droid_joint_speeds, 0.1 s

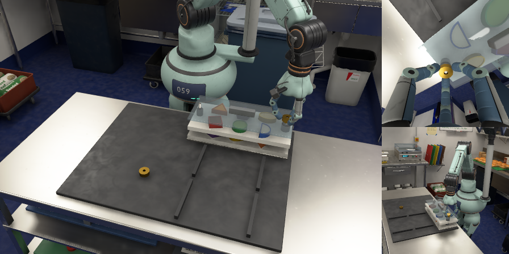R joints -46 35 86 -4 56 -157, 387 401 119, 0 -1 -100, -90 -43 1, 27, tips 0 -21 147, 20 11 147, -17 11 147. Torso joints 314. Base. Camera 1255 361 711, -76 -23 -61, -29 96 0

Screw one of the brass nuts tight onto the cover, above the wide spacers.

[0.01, 0.02, 0.00, 0.02, -0.02, 1.83, 0.93, 0.000, 0.039, -0.019, -0.052, -0.029, -0.022, 0.044, -0.031, -0.018, 0.000, 0.000, 0.000, 0.00]
